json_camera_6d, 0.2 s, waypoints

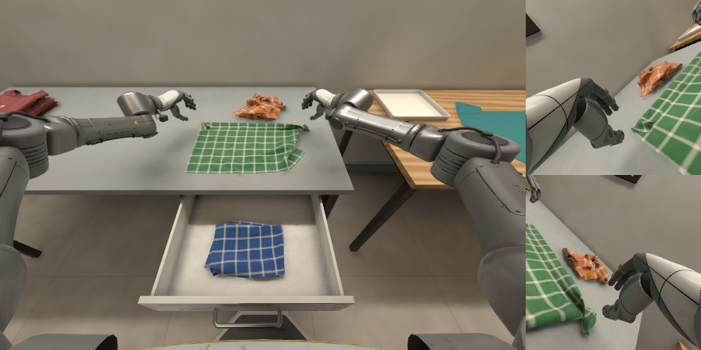R 199 -274 852, -24 25 94, -44 -89 12, 40, tips 14 23 134, 25 79 136, 6 79 136, -11 79 131. L -319 -269 848, 22 24 95, -39 91 -14, 40, tips 14 -22 134, 25 -79 136, 7 -79 135, -11 -79 131. Base. Head 0 49. Camera 1364, 0 -66 -75
{"right": {"position": [0.199, -0.274, 0.852], "rotation": [-0.862, 0.386, -0.328, -0.445, -0.887, 0.124], "gripper": 0.040, "thumb": [0.014, 0.023, 0.134], "index": [0.025, 0.079, 0.136], "middle": [0.006, 0.079, 0.136], "ring": [-0.011, 0.079, 0.131]}, "left": {"position": [-0.319, -0.269, 0.848], "rotation": [0.893, 0.341, -0.293, -0.392, 0.909, -0.138], "gripper": 0.040, "thumb": [0.014, -0.022, 0.134], "index": [0.025, -0.079, 0.136], "middle": [0.007, -0.079, 0.135], "ring": [-0.011, -0.079, 0.131]}, "base": [0.000, 0.000, 0.000], "head": [-0.001, 0.849]}

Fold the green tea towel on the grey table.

{"right": {"position": [0.203, -0.279, 0.836], "rotation": [-0.862, 0.384, -0.330, -0.454, -0.875, 0.167], "gripper": 0.040, "thumb": [0.014, 0.022, 0.134], "index": [0.025, 0.079, 0.136], "middle": [0.006, 0.079, 0.135], "ring": [-0.011, 0.079, 0.131]}, "left": {"position": [-0.323, -0.274, 0.831], "rotation": [0.891, 0.344, -0.296, -0.407, 0.894, -0.185], "gripper": 0.040, "thumb": [0.014, -0.023, 0.134], "index": [0.025, -0.078, 0.136], "middle": [0.007, -0.079, 0.135], "ring": [-0.011, -0.079, 0.131]}, "base": [0.000, 0.000, 0.000], "head": [0.000, 0.849]}
